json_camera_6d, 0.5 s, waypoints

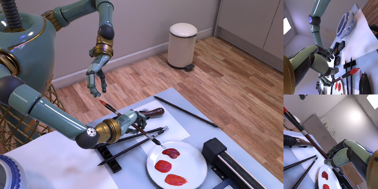R -10 101 792, 43 45 79, 59 -80 14, 8, tips 13 27 105, 18 47 106, 3 48 105. L -134 -10 830, 22 96 19, 42 -27 87, 30, tips 12 -18 104, 18 -61 106, 4 -60 105. Camera 693, 1 -75 -66
{"right": {"position": [-0.010, 0.101, 0.792], "rotation": [-0.688, -0.404, 0.603, 0.588, -0.798, 0.136], "gripper": 0.008, "thumb": [0.013, 0.027, 0.105], "index": [0.018, 0.047, 0.106], "middle": [0.003, 0.048, 0.105]}, "left": {"position": [-0.134, -0.010, 0.830], "rotation": [-0.879, 0.111, 0.464, 0.423, -0.269, 0.865], "gripper": 0.030, "thumb": [0.012, -0.018, 0.104], "index": [0.018, -0.061, 0.106], "middle": [0.004, -0.060, 0.105]}}

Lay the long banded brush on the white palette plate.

{"right": {"position": [0.027, 0.125, 0.768], "rotation": [-0.296, -0.523, 0.799, 0.812, -0.578, -0.078], "gripper": 0.000, "thumb": [0.014, 0.042, 0.099], "index": [0.017, 0.036, 0.102], "middle": [0.003, 0.044, 0.104]}, "left": {"position": [-0.172, -0.041, 0.848], "rotation": [-0.880, 0.101, 0.465, 0.425, -0.270, 0.864], "gripper": 0.030, "thumb": [0.012, -0.019, 0.105], "index": [0.018, -0.061, 0.106], "middle": [0.004, -0.060, 0.105]}}
